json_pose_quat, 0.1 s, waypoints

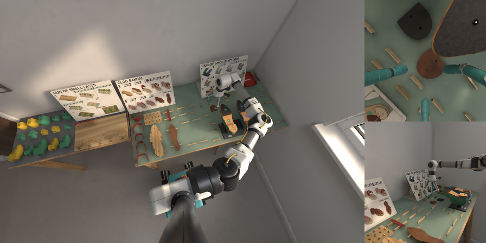R 569 -468 861, 0 1 -100, -32 95 0, 70, tips 0 -41 199, 36 21 199, -36 21 199. Base. Camera 54 -29 1879, 39 -11 -91, -29 -96 0
{"arm": {"position": [0.569, -0.468, 0.861], "rotation": [0.002, -0.163, 0.987, 0.002], "gripper": 0.070, "thumb": [0.000, -0.041, 0.199], "index": [0.036, 0.021, 0.199], "middle": [-0.036, 0.021, 0.199]}, "base": [0.000, 0.000, 0.000]}

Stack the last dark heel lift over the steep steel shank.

{"arm": {"position": [0.558, -0.469, 0.834], "rotation": [0.004, -0.168, 0.986, 0.000], "middle": [-0.036, 0.021, 0.200]}, "base": [0.000, -0.001, 0.000]}
